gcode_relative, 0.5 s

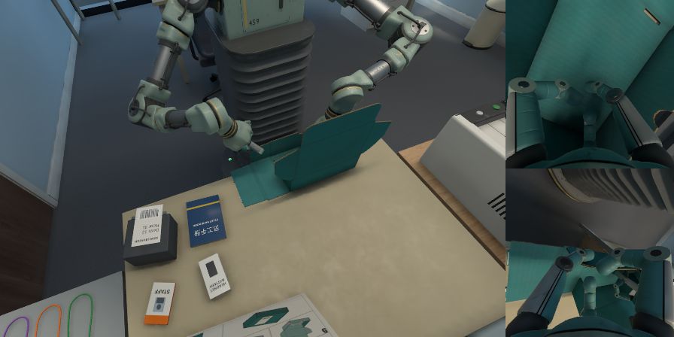R 371 -173 62, -15 45 -88, 7 89 44, 9, tips 0 0 146, 16 9 108, -16 10 109. L 456 27 18, 5 -31 -95, -48 -84 25, 9, tips 0 0 146, 16 -9 108, -17 -10 108. Base. Camera 906 -321 704, -57 15 -81, 35 93 -7

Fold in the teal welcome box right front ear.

T1 G91 G1 X54.2 Y45.9 Z3.3 A0.1 B1.4 C0.3 S9.5
T1 M100 (thumb) 0.0 1.1 0.9
T2 G91 G1 X0.0 Y0.0 Z0.0 A0.0 B0.0 C0.0 S13.3
